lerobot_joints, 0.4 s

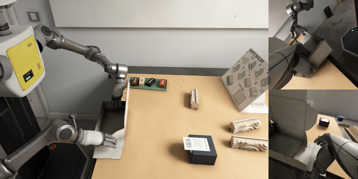R joints 3 43 -33 131 19 -60 61, 496 -185 50, 3 43 -90, 100 2 5, 104, tips 8 -18 128, 25 121 130, 6 122 130, -11 122 126. L joints 34 46 -47 112 78 -65 -48, 537 124 28, 13 -4 -99, 19 98 -1, 3, tips 18 -43 132, 23 -64 135, 6 -61 135, -11 -58 130. Torso joints 727. Base. Camera 737 -812 805, -9 82 -56, 100 9 -2
{"right_j1.pos": 2.7, "right_j2.pos": 43.4, "right_j3.pos": -33.4, "right_j4.pos": 131.1, "right_j5.pos": 19.5, "right_j6.pos": -60.1, "right_j7.pos": 61.1, "right_grip.pos": 100, "right_thumb_x.pos": 7.8, "right_thumb_y.pos": -18.5, "right_thumb_z.pos": 128.0, "right_index_x.pos": 24.8, "right_index_y.pos": 121.2, "right_index_z.pos": 129.7, "right_middle_x.pos": 6.3, "right_middle_y.pos": 121.7, "right_middle_z.pos": 130.2, "right_ring_x.pos": -11.3, "right_ring_y.pos": 122.5, "right_ring_z.pos": 126.3, "left_j1.pos": 34.4, "left_j2.pos": 45.6, "left_j3.pos": -46.7, "left_j4.pos": 112.2, "left_j5.pos": 77.9, "left_j6.pos": -64.7, "left_j7.pos": -48.3, "left_grip.pos": 3, "left_thumb_x.pos": 17.6, "left_thumb_y.pos": -43.3, "left_thumb_z.pos": 131.8, "left_index_x.pos": 22.8, "left_index_y.pos": -63.7, "left_index_z.pos": 134.6, "left_middle_x.pos": 6.2, "left_middle_y.pos": -60.9, "left_middle_z.pos": 134.9, "left_ring_x.pos": -10.6, "left_ring_y.pos": -57.8, "left_ring_z.pos": 130.2, "t1.pos": 726.9, "forward.pos": 0.0, "left.pos": 0.0, "turn_left.pos": 0.0}

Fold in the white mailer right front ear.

{"right_j1.pos": 4.4, "right_j2.pos": 40.2, "right_j3.pos": -35.5, "right_j4.pos": 129.2, "right_j5.pos": 17.1, "right_j6.pos": -60.8, "right_j7.pos": 60.9, "right_grip.pos": 100, "right_thumb_x.pos": 7.4, "right_thumb_y.pos": -18.8, "right_thumb_z.pos": 127.8, "right_index_x.pos": 24.7, "right_index_y.pos": 121.0, "right_index_z.pos": 129.9, "right_middle_x.pos": 6.3, "right_middle_y.pos": 121.9, "right_middle_z.pos": 130.2, "right_ring_x.pos": -11.4, "right_ring_y.pos": 122.5, "right_ring_z.pos": 125.7, "left_j1.pos": 33.9, "left_j2.pos": 45.3, "left_j3.pos": -47.3, "left_j4.pos": 111.6, "left_j5.pos": 77.9, "left_j6.pos": -64.6, "left_j7.pos": -49.1, "left_grip.pos": 0, "left_thumb_x.pos": 21.4, "left_thumb_y.pos": -74.6, "left_thumb_z.pos": 115.7, "left_index_x.pos": 21.6, "left_index_y.pos": -43.7, "left_index_z.pos": 126.3, "left_middle_x.pos": 6.1, "left_middle_y.pos": -51.3, "left_middle_z.pos": 130.3, "left_ring_x.pos": -11.4, "left_ring_y.pos": -53.7, "left_ring_z.pos": 128.7, "t1.pos": 726.1, "forward.pos": 0.0, "left.pos": 0.0, "turn_left.pos": 0.0}
